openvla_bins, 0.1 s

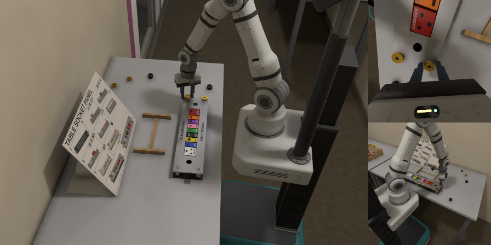R 15 -125 1729, -2 73 68, -96 18 -21, 34. Base. Camera 1145, 1 -73 -68

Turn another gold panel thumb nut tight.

128 128 128 128 128 128 51 128 128 128
